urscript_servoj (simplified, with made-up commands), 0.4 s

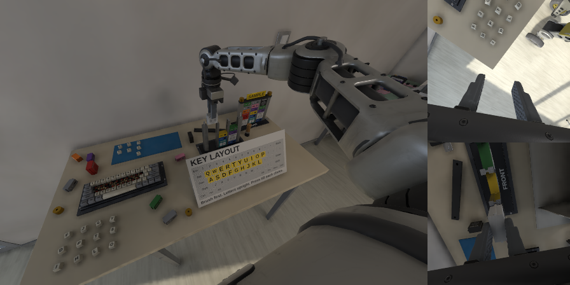R joints 96 30 -104 59 -80 84 -60, 579 -242 219, 0 0 -100, -100 4 0, 21. L joints 99 94 -92 127 -86 96 -36, 300 380 259, 0 0 -100, -94 -35 0, 44. Torso joints 482. Base. Head -25 45. Camera 114 -34 557, 64 -30 -71, -42 -91 0
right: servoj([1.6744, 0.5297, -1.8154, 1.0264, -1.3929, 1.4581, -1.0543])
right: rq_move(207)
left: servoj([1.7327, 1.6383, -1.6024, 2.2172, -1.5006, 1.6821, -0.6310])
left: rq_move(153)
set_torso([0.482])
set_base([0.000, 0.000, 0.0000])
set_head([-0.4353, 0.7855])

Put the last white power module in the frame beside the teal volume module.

right: servoj([1.6579, 0.5231, -1.8169, 1.0156, -1.3976, 1.4433, -1.0583])
right: rq_move(229)
set_head([-0.4336, 0.7855])
